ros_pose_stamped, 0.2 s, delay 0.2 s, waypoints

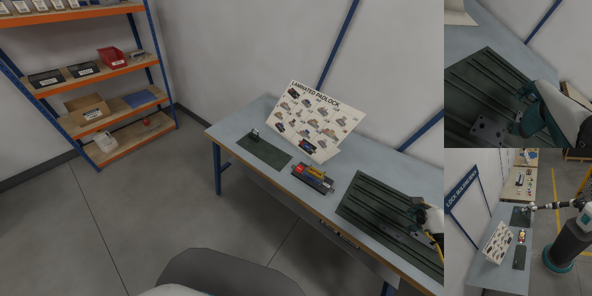R 464 -594 62, 0 0 -100, 87 -50 0, 52, tips 15 13 124, 24 80 125, 6 80 126, -10 40 66, -21 39 59. Base. Camera 68 15 691, 66 19 -73, 26 -96 0
pose: {position: {x: 0.4636, y: -0.5939, z: 0.0616}, orientation: {x: 0.865, y: 0.502, z: 0.001, w: 0.002}}
gripper: {position: 0.0521}
thumb: {thumb_x: 0.0150, thumb_y: 0.0131, thumb_z: 0.1243}
index: {index_x: 0.0239, index_y: 0.0802, index_z: 0.1253}
middle: {middle_x: 0.0062, middle_y: 0.0803, middle_z: 0.1255}
ring: {ring_x: -0.0100, ring_y: 0.0396, ring_z: 0.0662}
little: {little_x: -0.0212, little_y: 0.0392, little_z: 0.0595}
base: {forward: 0.0000, left: 0.0000, turn_left: 0.000}

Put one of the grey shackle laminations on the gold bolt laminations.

pose: {position: {x: 0.4370, y: -0.6474, z: 0.0420}, orientation: {x: 0.860, y: 0.510, z: -0.004, w: 0.006}}
gripper: {position: 0.0525}
index: {index_x: 0.0239, index_y: 0.0806, index_z: 0.1253}
middle: {middle_x: 0.0062, middle_y: 0.0802, middle_z: 0.1255}
ring: {ring_x: -0.0101, ring_y: 0.0397, ring_z: 0.0664}
little: {little_x: -0.0209, little_y: 0.0391, little_z: 0.0594}
